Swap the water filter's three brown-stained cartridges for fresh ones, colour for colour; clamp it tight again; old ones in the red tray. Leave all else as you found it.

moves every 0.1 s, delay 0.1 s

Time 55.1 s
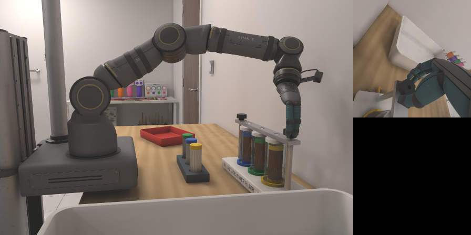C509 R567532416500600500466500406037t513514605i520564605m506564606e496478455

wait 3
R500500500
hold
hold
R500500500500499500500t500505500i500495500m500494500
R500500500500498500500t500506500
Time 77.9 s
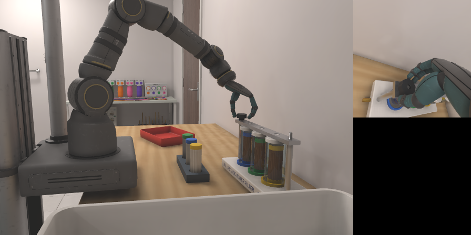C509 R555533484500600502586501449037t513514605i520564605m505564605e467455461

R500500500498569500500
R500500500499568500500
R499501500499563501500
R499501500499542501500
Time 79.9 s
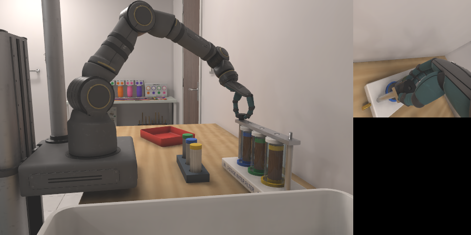C509 R555533485500600500570500428028t514517604i520557605m505558605e472460468

R499499499501437500500t498514497m500493498
R499499499501442500500i499494499
R500500498501447500500m500492497
R500500498500451500500i499493498
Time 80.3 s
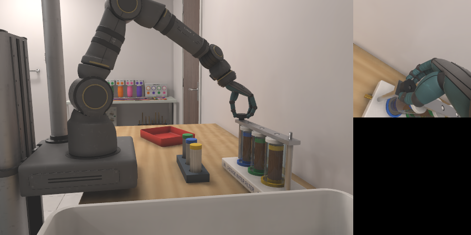C509 R554533485499600500600501495027t515519604i520558605m505559605e463453457

R501500498500453500500
R501500498500452500500
R501500498501448500500e525511460
R501499498502443500500
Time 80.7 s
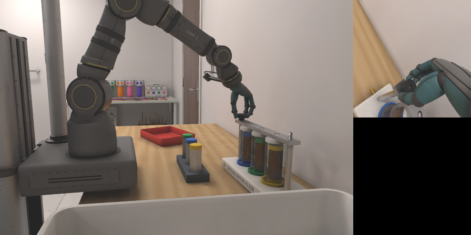C509 R554533485500600498586501551027t514519604i520558605m505559605e466453448

R501498498502438501500
R502498498502434501500t497513497
R502498499502432501500
R502498498502432501500
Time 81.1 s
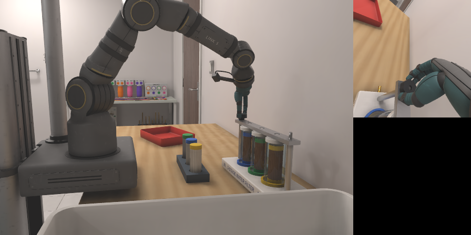C509 R554533485500600498528501596027t514518604i520557605m505558605e478460434

R502498498501432501500
R502499498501437501500t496514497i500495499
R501499499501457501500
R501499499
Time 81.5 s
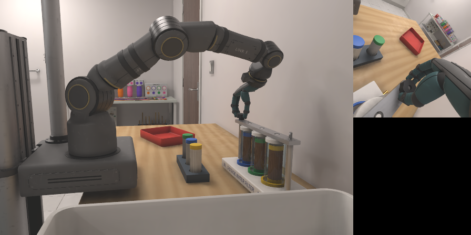C509 R554533485500600500451501587027t515518605i520557605m505558605e495477435

hold
hold
R500500500500500500500
hold
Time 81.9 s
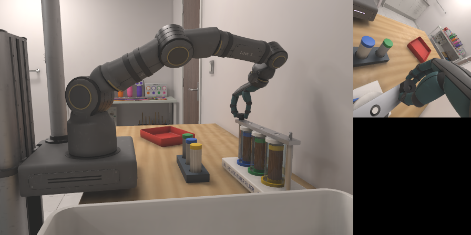C509 R554533485500600500443500582027t514518605i521557605m505558605e498482438

hold
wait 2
R502499500500502501500t498508499i499498500m500496499
R502499500500505501500t500501500i500499500m500499500
R502499500500513501500t500499500i500501500m500501500
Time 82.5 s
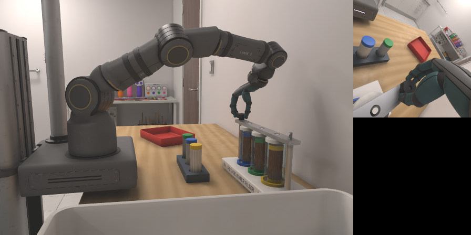C509 R554533485501600500443501582027t514518605i521557605m505558605e498481438

R502499500501524501500t500499500i500501500m500501500
R502499500501540500500t499498500i500502500m500502500
R501499500501555500500t499498500i500503500m500503500
R500499499500564500500t500497500i500504500m500503500
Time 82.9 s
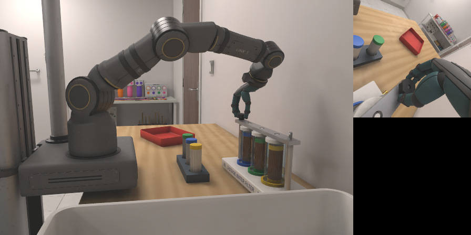C509 R554533485500600500465500594032t514515605i521559605m505560605e494476434

R500499499500568500500i500502500
R501500499500569500500t500499500i500502500
R501501499500567500500t500501500m500501500
R501501499500561500500i499501500
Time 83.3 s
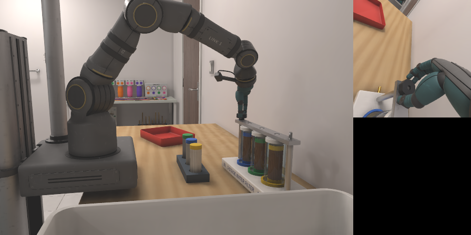C509 R554533485500600499542501591037t513513605i521562605m505563605e477460434

R501499499500554499500t499501500i499501500
R501498500500549499500
R501498500500547499500
R501499500500546499500
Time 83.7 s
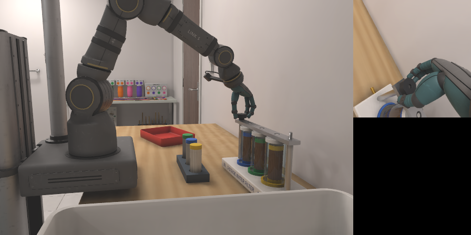C509 R554533485499600499590501543037t513514605i520564605m505564605e466453447

R501499500500547499500
R502499499499554499500
R503499499499561499500
R503499499498567499500
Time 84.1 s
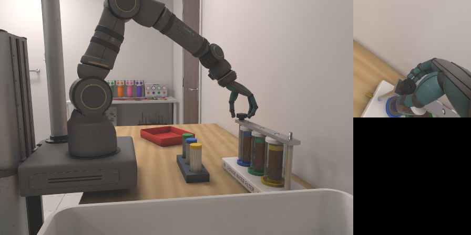C509 R554533485499600501599502486037t513514605i520564605m505564605e463453456

R502499499498568499500
R500500499498569500500
R499500499498569501500
R499500499499568501500
